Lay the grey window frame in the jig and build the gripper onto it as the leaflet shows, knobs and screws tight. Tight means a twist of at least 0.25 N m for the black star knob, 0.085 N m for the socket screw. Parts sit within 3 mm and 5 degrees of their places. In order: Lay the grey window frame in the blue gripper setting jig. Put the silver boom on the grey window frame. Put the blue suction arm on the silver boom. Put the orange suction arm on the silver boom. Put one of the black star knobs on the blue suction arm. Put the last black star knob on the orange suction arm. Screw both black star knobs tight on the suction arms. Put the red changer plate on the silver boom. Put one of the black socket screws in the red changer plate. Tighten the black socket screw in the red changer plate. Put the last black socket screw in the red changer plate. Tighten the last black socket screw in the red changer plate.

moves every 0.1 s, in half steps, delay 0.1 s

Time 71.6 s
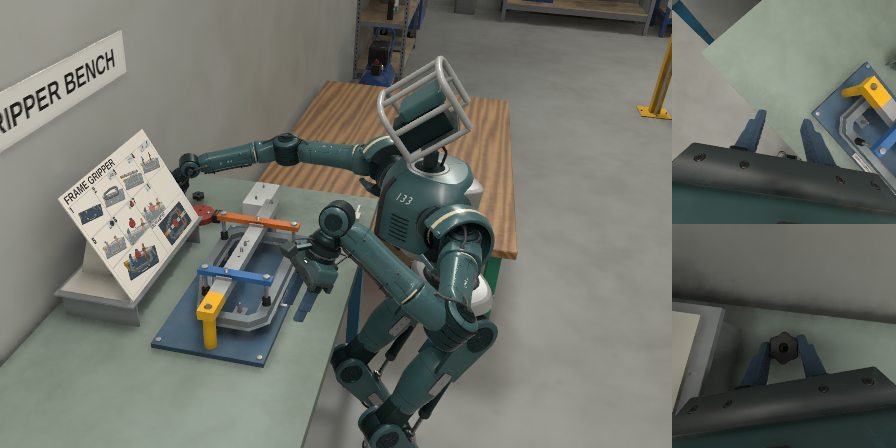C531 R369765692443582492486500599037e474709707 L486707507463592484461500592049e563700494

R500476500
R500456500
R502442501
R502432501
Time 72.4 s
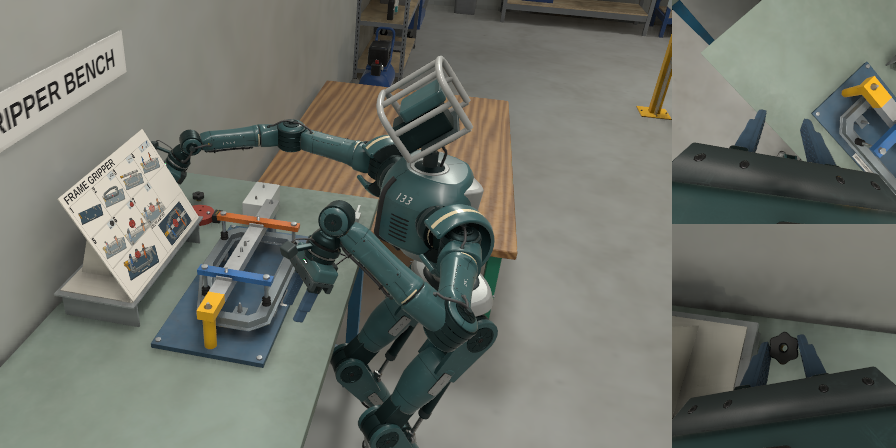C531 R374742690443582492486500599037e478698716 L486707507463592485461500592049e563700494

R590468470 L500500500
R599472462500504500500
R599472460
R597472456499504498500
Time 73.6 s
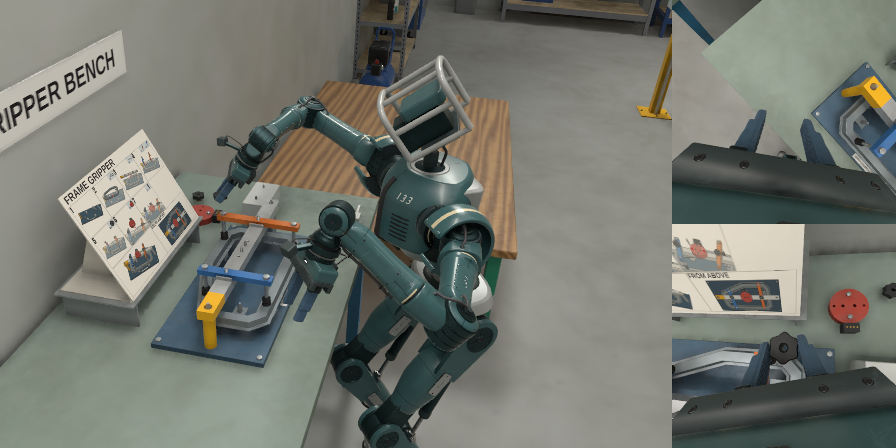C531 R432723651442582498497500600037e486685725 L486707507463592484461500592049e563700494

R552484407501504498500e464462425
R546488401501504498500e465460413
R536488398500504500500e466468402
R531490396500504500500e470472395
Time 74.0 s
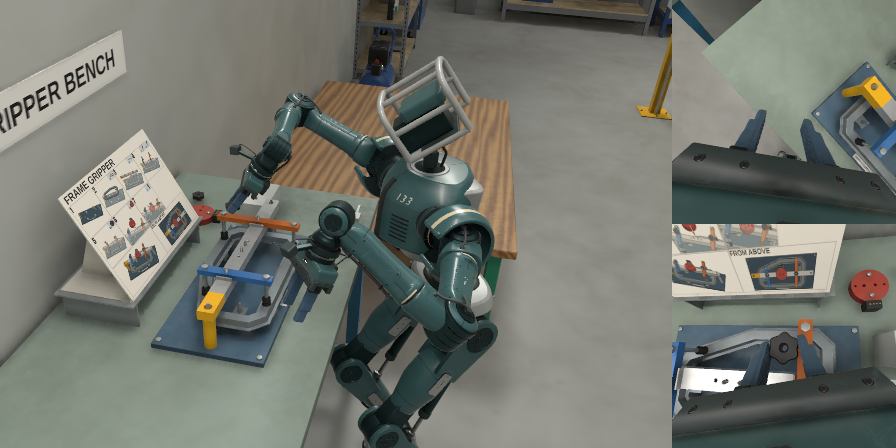C531 R441720629443582501501499600037e478677706 L486707507463592484461500592049e563700494

R523494394498504499500e478476391
R517494392498504499500e487482390
R511494393499504502500
R505496391499504502500
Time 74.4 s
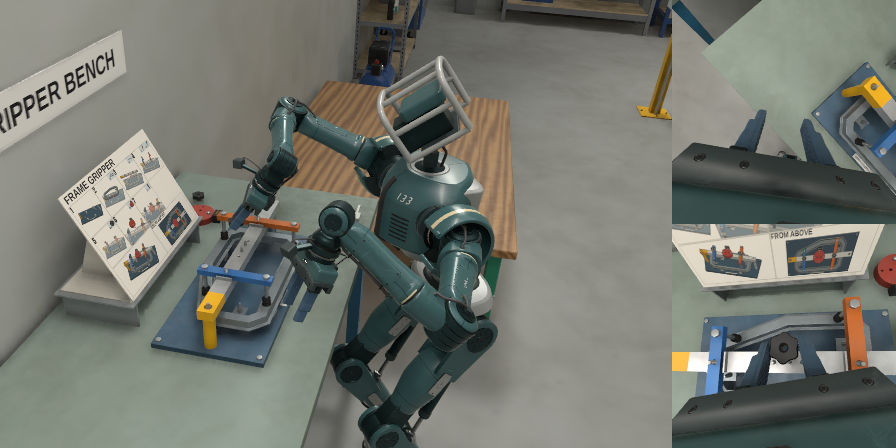C531 R444719608443582503504500600037e475672681 L486707507463592484460500592049e563700494

R499498391500504500500
R494500394500504500500
R490500401498502501500
R489508424
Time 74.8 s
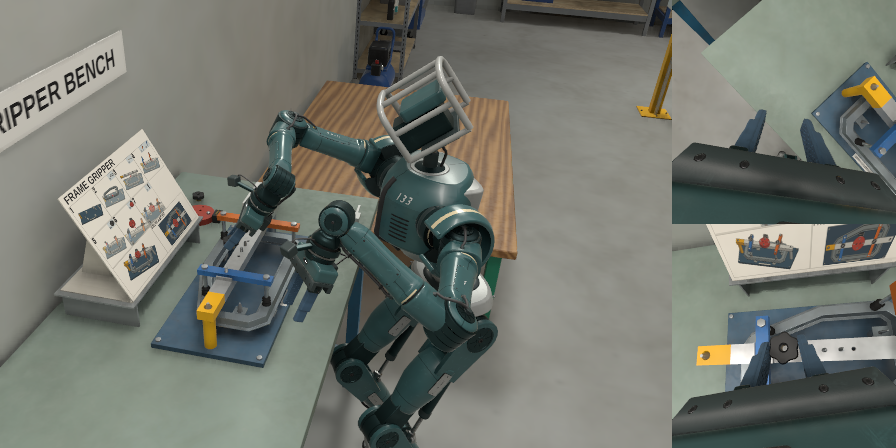C531 R443719584443582505507499600037e477674657 L486707507463592484460500592049e563700494

R492514450499500502500
R495514476
R498512493
hold
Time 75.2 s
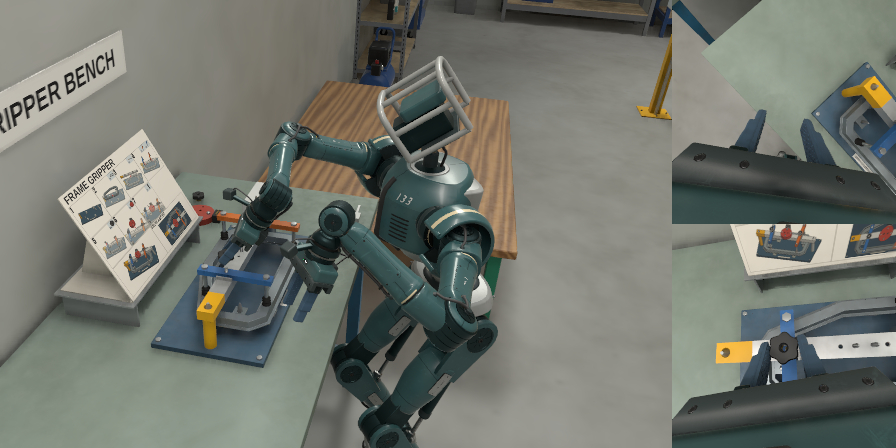C531 R442722577443582505507500600037e479677650 L486707507463592484461500592049e563700494

hold
hold
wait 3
R500502500504500499500
R499504502509500498500
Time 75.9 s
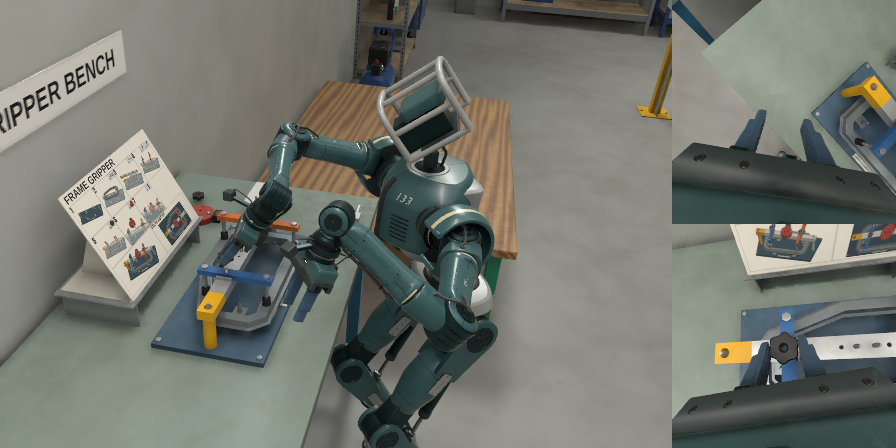C531 R441722578443582505507498600037e479677649 L486707507463592484461500592049e563700494

R499508502516500496500
R499512502520502497500
R502514501515502498500
R502514501507500498500
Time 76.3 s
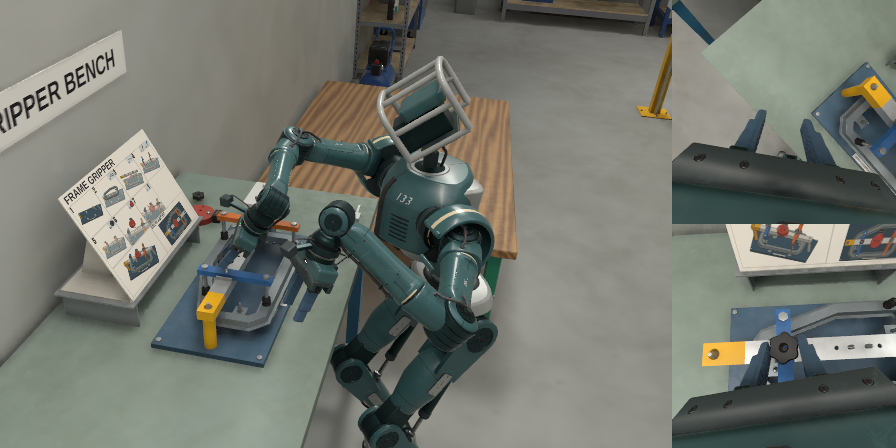C531 R441725578445582516508486599037e481678644 L486707507463592484460500592049e563700494

R499514502
R499514502
R500512500
R500514500
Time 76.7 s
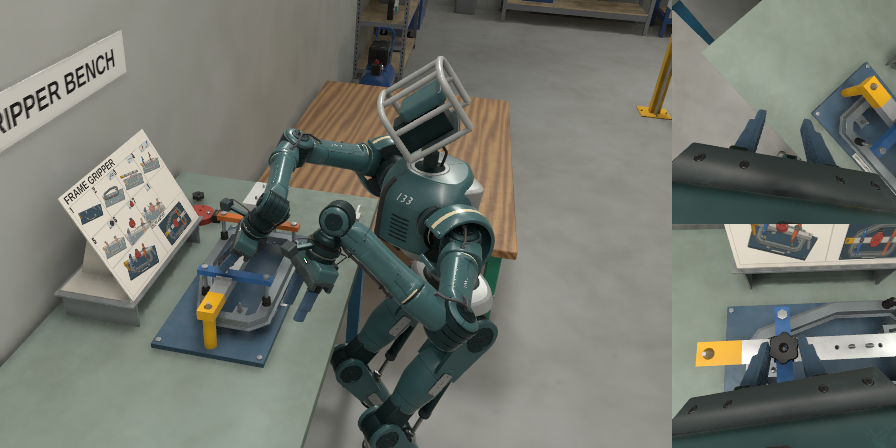C531 R441726578444582516508486599037e480679644 L487707507463592484461500592049e563700494

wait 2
R500508500
R500502500
R500492500
R500480500
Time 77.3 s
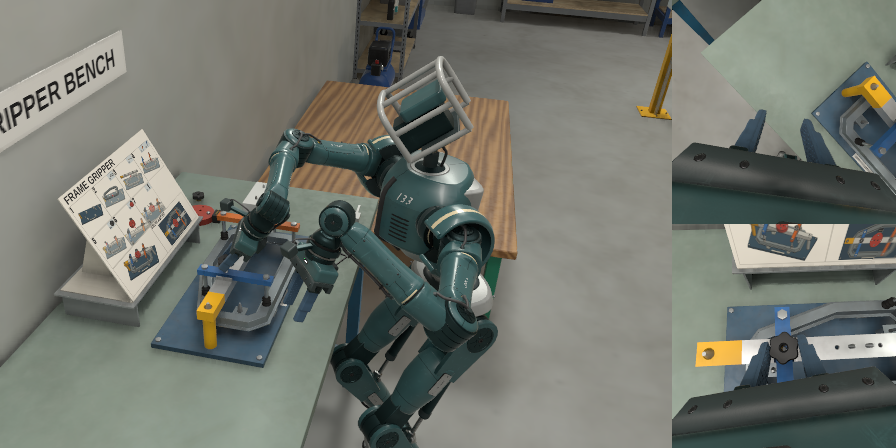C531 R441725578445582516508486599037e481679644 L486707507463592485461500592049e563700494

R500478500
R500484500
hold
hold
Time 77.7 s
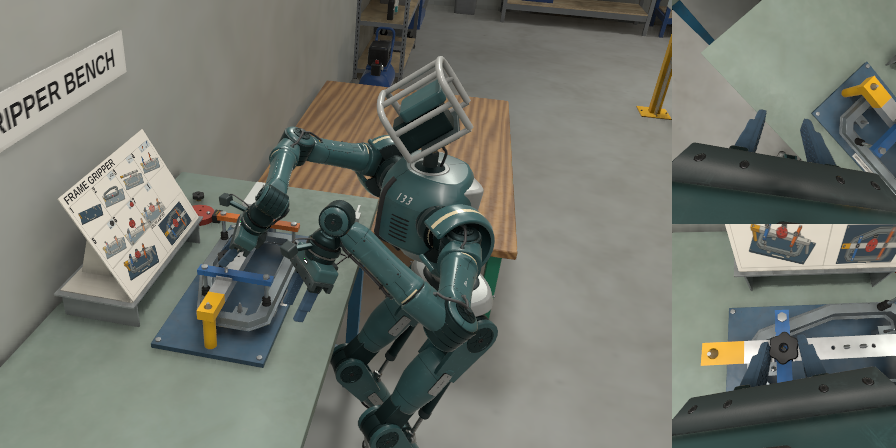C531 R441722578445582516508486599037e481677644 L486707507463592485461500592049e563700494

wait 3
R500502500
R500506500
R499510502
R499514502
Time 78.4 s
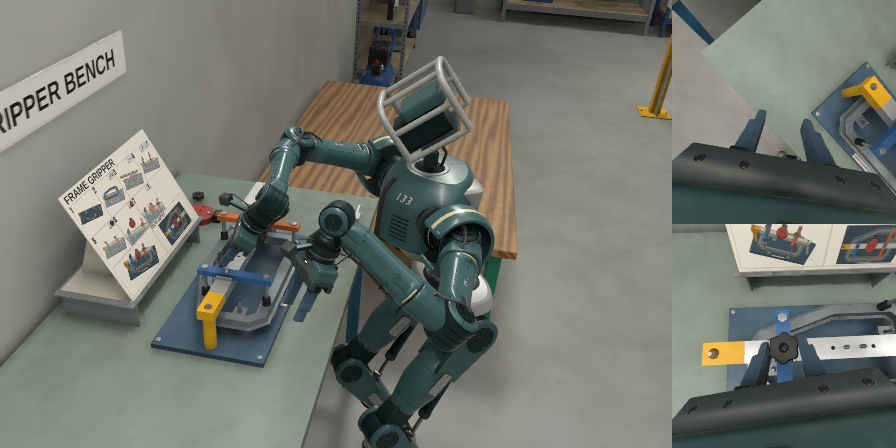C531 R441723578445582516508486599037e481678644 L486707507463592485461500592049e563700494

R502516501501500502500
R502516501
R500514500500500500500
R500512500
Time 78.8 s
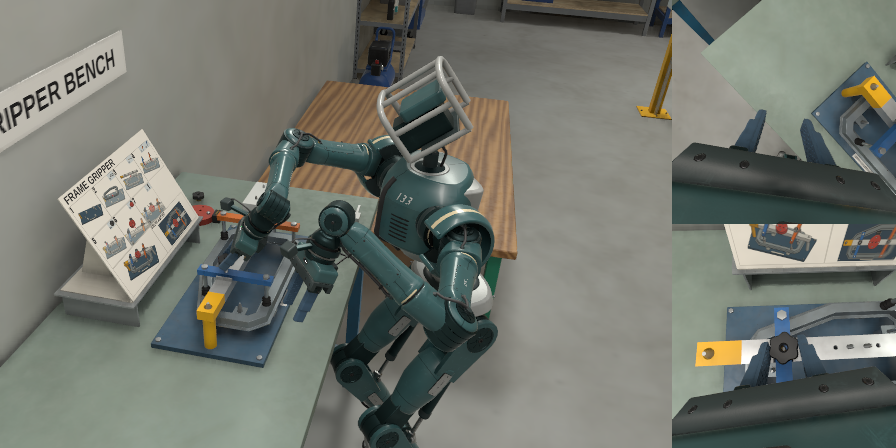C531 R442726578444581516508485599037e480679644 L486707507463592485461500592049e563700494

R500514500
R500516500
hold
hold
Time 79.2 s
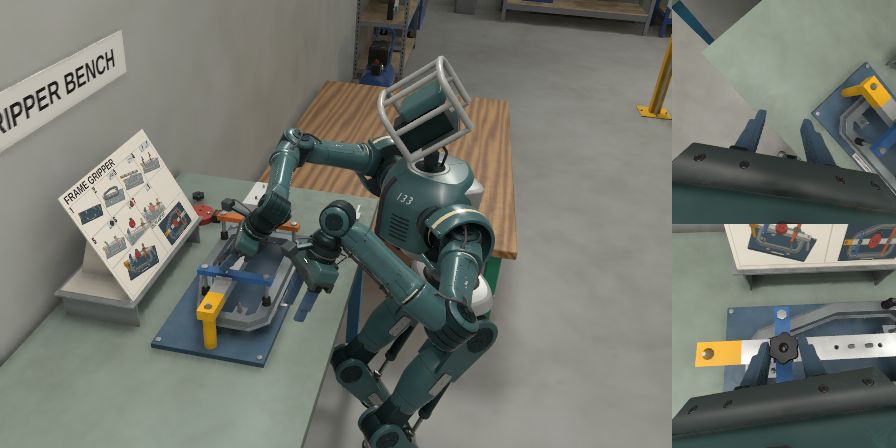C531 R442726578444581516508486599037e480679644 L487707507463592484461500592049e563700494

R500512500
R500506500
R500494500
R500482500
R500478500
R500484500
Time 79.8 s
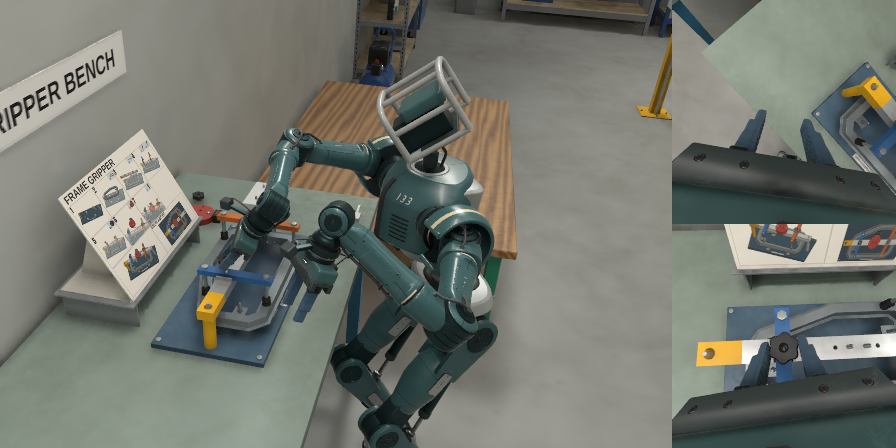C531 R442723578445582516508486599037e481678644 L486707507463592484461500592049e563700494

hold
hold
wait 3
R500502500
R500506500
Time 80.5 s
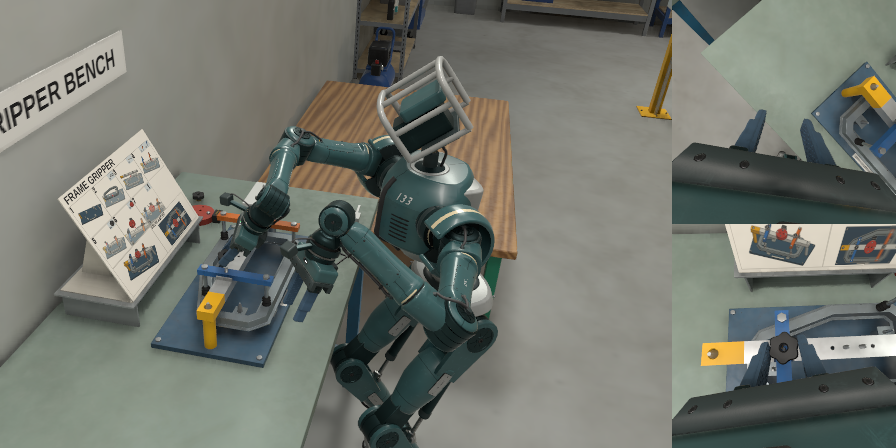C531 R442722578445582516508486599037e481677644 L486707507463592485461500592049e563700494

R500510500
R500514500
R500516500
R499514502
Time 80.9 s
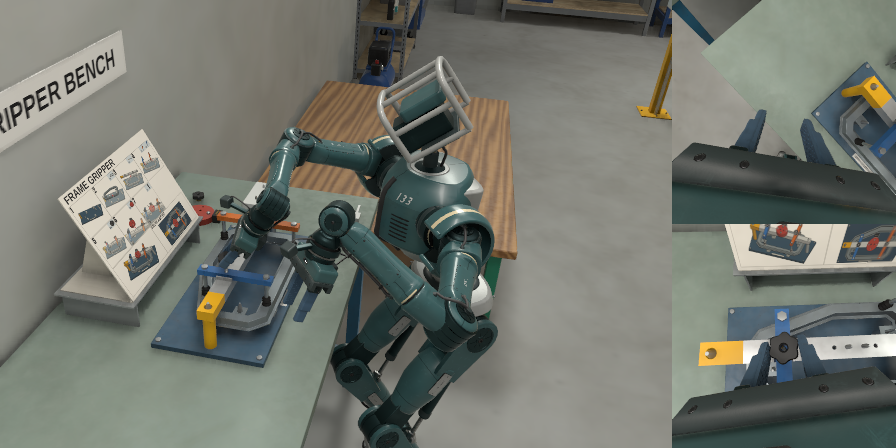C531 R442725578445582516508486599037e481678644 L486707507463592485461500592049e563700494

R499514502
R500512500
R500514500
R500516500
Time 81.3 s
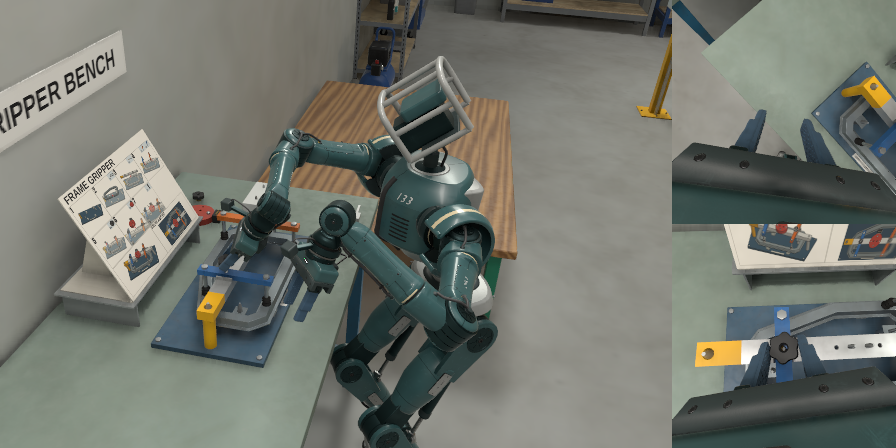C531 R442726578444581516508486599037e480679644 L487707507463592484461500592049e563700494

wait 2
R500512500
R500506500
R500494500
R500482500
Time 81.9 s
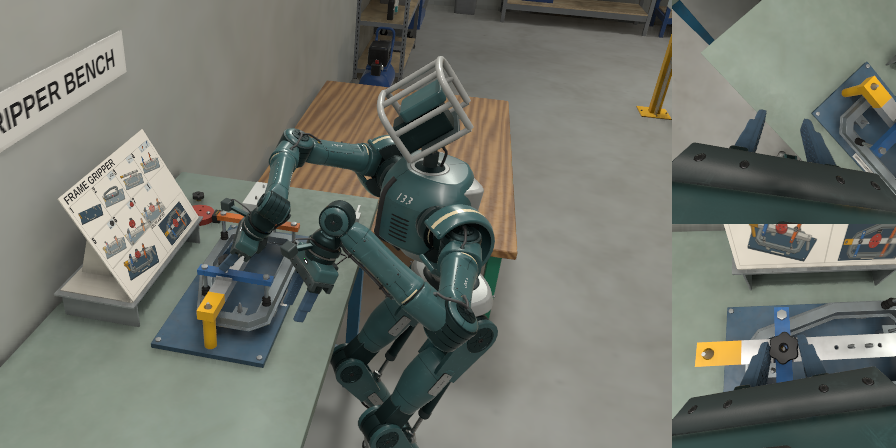C531 R441726578445582516508486599037e481679644 L486707507463592484461500592049e563700494

R500478500
R500484500
hold
hold
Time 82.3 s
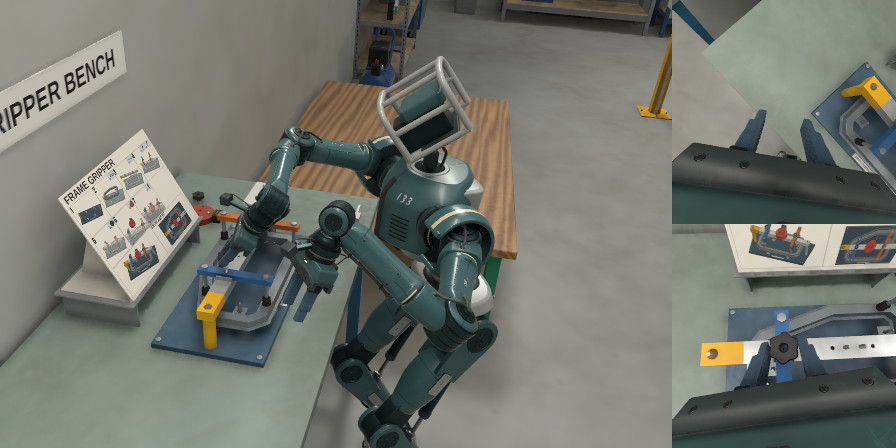C531 R441722578445582516508486599037e481677644 L486707507463592485461500592049e563700494

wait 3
R500502500
R500506500
R500510500
R500514500
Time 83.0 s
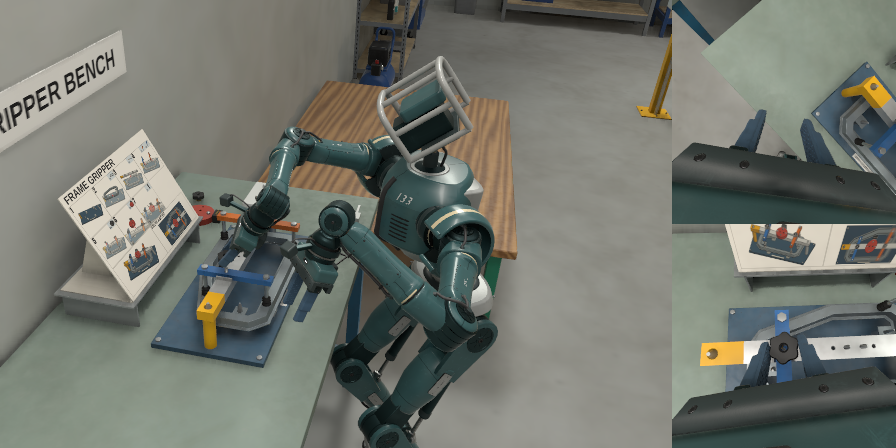C531 R441724578445582516508486599037e481678644 L486707507463592485461500592049e563700494

R500516500
R500516500
R500514500
R500512500
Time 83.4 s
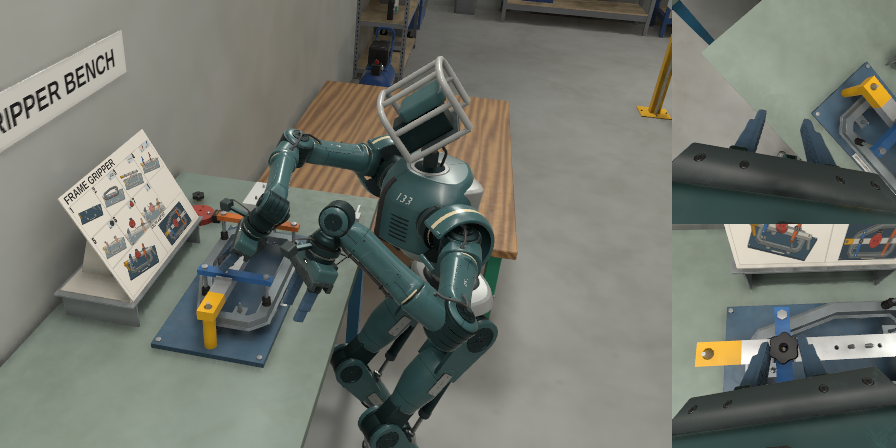C531 R441726578444581516508486599037e480679644 L487707507463592484461500592049e563700494

R500516500
hold
hold
R500512500
R500506500
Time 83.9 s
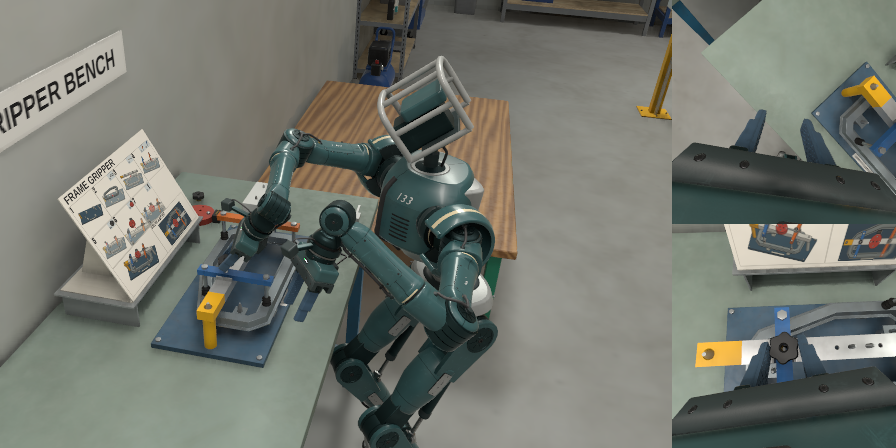C531 R441726578444581516508486599037e480679644 L487707507463592484461500592049e563700494

R500494500
R500484500
R500480500
R502484501
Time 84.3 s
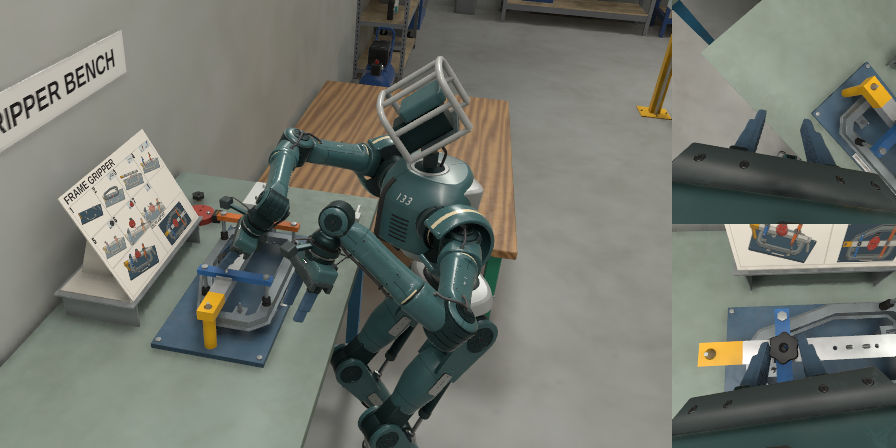C531 R441723578445582516508486599037e481678644 L486707507463592484461500592049e563700494

hold
hold
hold
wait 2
R500500500496500501500
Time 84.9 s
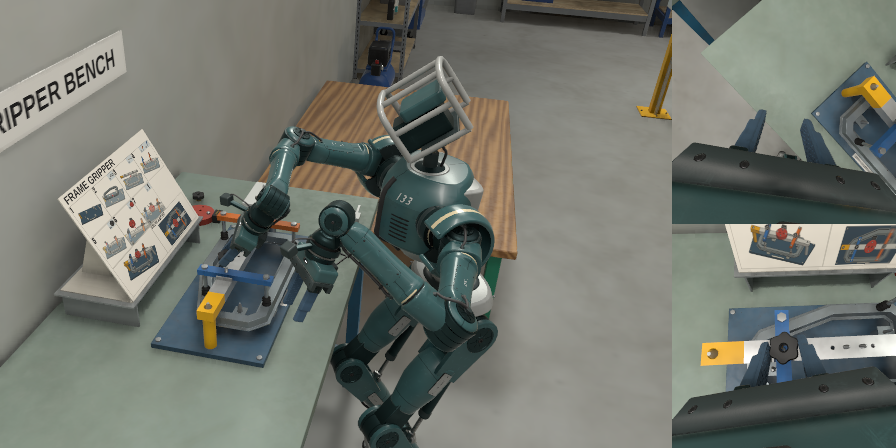C531 R442722578445582516508486599037e481677644 L486707507463592485461500592049e563700494

R498500499491500502500
R498502499487500502500
R501504498483500501500
R501504498485500502500
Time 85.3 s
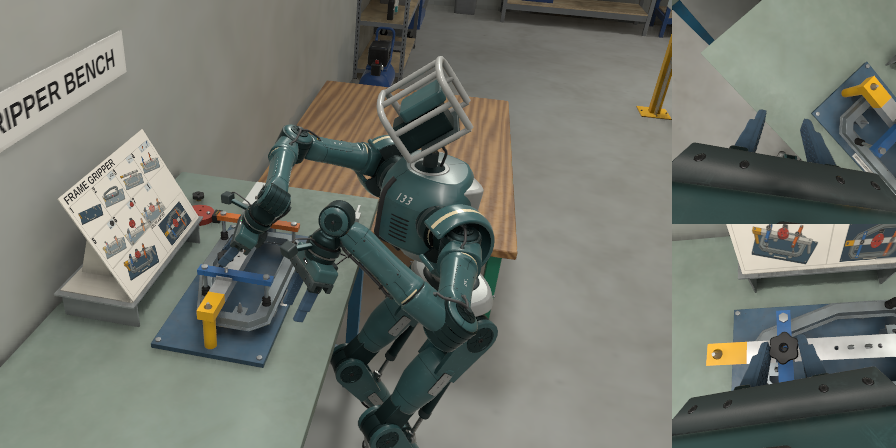C531 R441723578443582507508497600037e479677648 L486707507463592485461500592049e563700494

R500502500491498502500
R500502500496498501500
hold
hold
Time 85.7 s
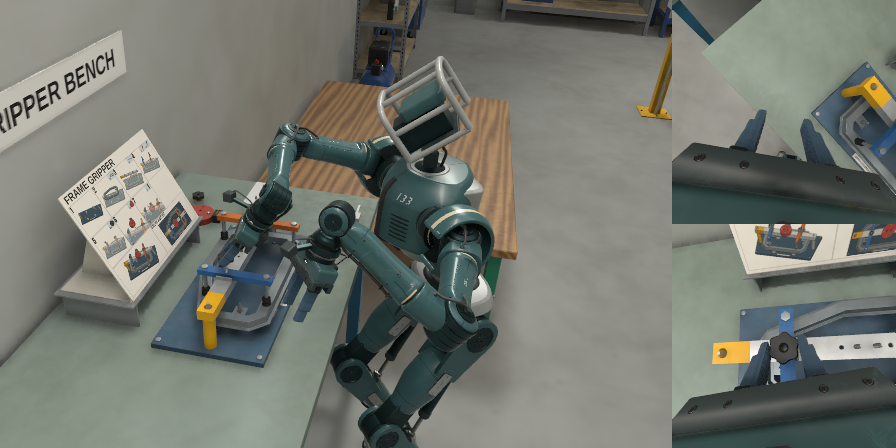C531 R441723578443582504507500600037e478677650 L486707507463592485461500592049e563700494

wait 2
R500502500
R500504500
R500508500
R500510500499500498500
R500512500
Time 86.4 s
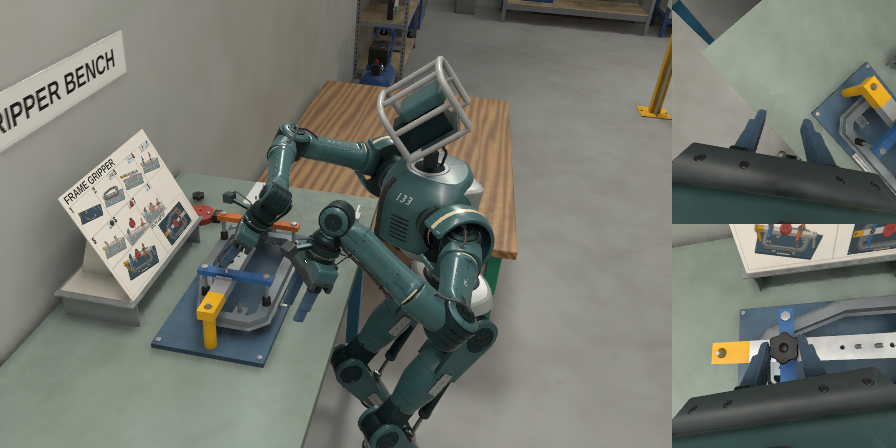C531 R441725578443582504507500600037e478678651 L486707507463592485461500592049e563700494

R500512500
R500512500
R500510500
R500506500
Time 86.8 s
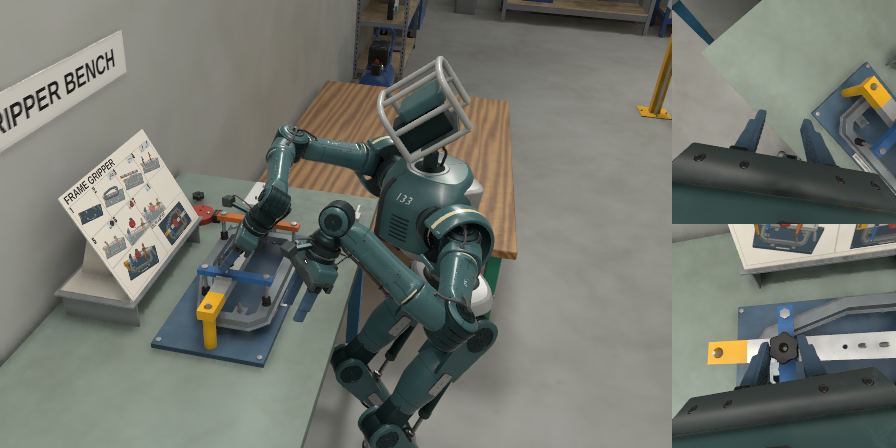C531 R441727578444582504507500600037e477679651 L486707507463592485461500592049e563700494

R500504500
hold
hold
hold
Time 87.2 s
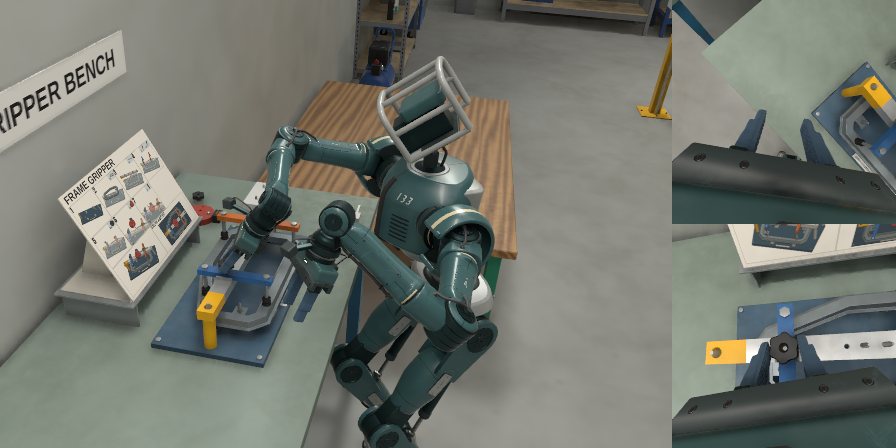C531 R441728578443582504507500600037e477680651 L487707507463592485461500592049e563700494

hold
hold
R498502501
hold
hold
R498502501500500500520
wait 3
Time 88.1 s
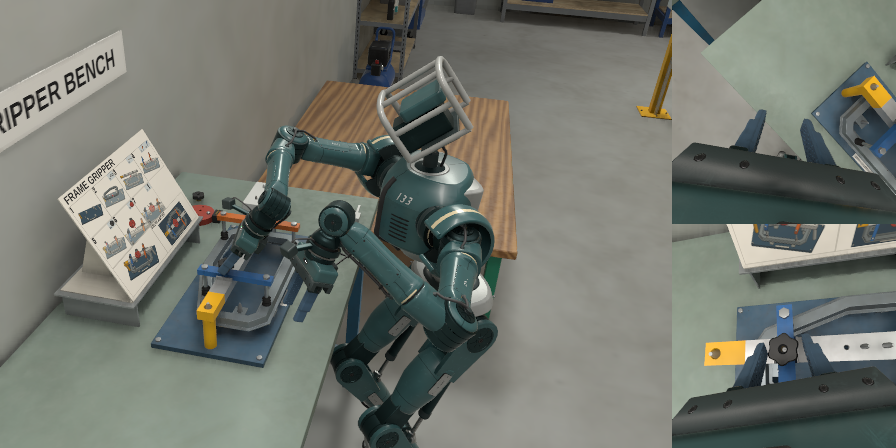C531 R441728578443582504507500600057e477680651 L486707507463592484461500592049e563700494

hold
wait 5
R502500499
hold
hold
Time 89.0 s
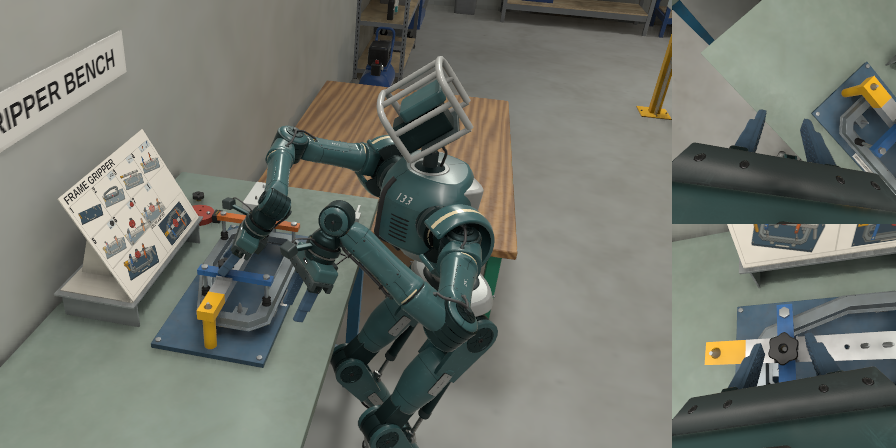C531 R441728578443582504507500600057e477680651 L486707507463592485461500592049e563700494

hold
R500488500
R499478502
R495468515
R490464533501502498500
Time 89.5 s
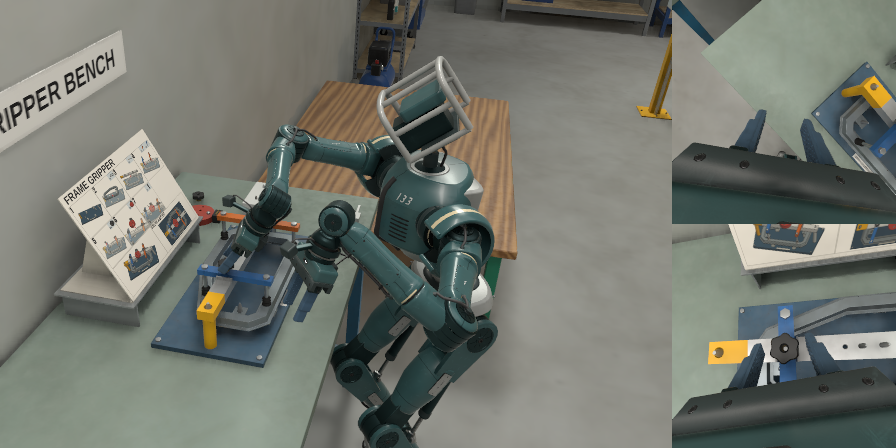C531 R441724579443582504507500600057e477678652 L486707507463592485461500592049e563700494

R482474559501504498500e490478553
R475488584501506498500
R471498600499508496500
R469504605499508496500
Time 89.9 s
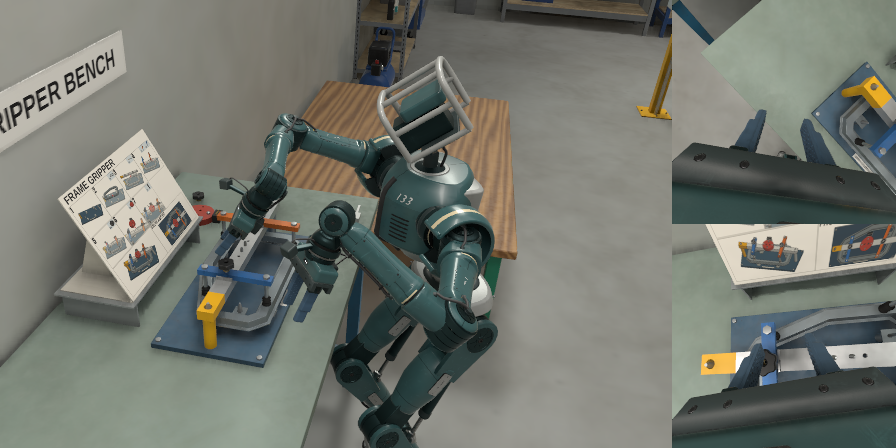C531 R436720596445583506511501599057e474675667 L486707507463592485461500592049e563700494

R469508605501506496500
R469508604501506496500
R469508605499508496500
R471510606499506496500
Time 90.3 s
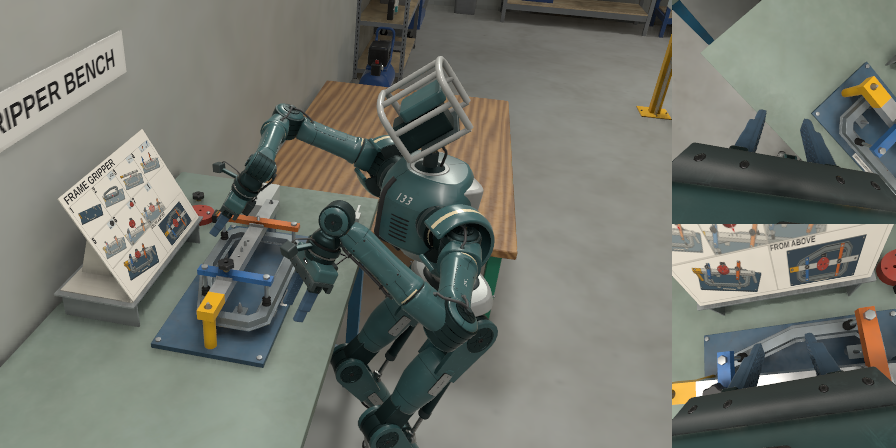C531 R431721616447585508515501599057e473677689 L486707507463592485461499592049e563700494

R471512606501506496500e514510586
R469512604501508496500e518510580
R469514604501508496500e520518579
R469520604501506498500e524520574
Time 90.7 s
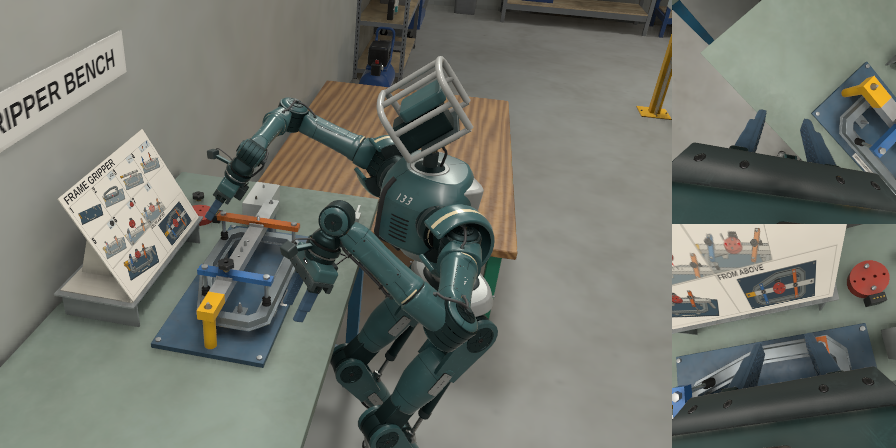C531 R424724640450586510520500598057e478680707 L486707507463592485461499592049e563700494

R472524602499506498500e527524571
R472524600499506496503
R470526602501506496500
R470528602501508498500
